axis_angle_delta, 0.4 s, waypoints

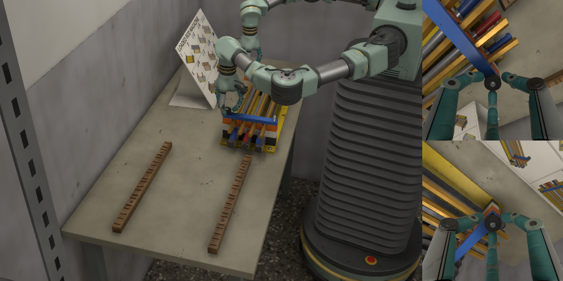R 580 54 124, 0 0 -100, 35 -94 1, 37, tips 0 -27 147, 23 13 147, -23 13 146. L 520 387 125, 0 0 -100, -7 100 0, 38, tips 0 27 147, 23 -13 146, -24 -13 147. Base. Camera -139 1824 1119, 37 -72 -58, -89 -45 0

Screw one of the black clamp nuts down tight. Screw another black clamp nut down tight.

right position: 0.1 0.0 -0.1; rotation: 0.00 0.00 1.00 54.1; gripper: 2.8; thumb: 0.0 0.5 0.0; index: -0.4 -0.3 0.0; middle: 0.4 -0.2 0.0
left position: 0.0 0.0 -0.1; rotation: 0.00 0.00 1.00 54.2; gripper: 2.8; thumb: 0.0 -0.5 0.0; index: -0.4 0.2 0.1; middle: 0.5 0.3 0.0
base: 0.0 0.0 0.0
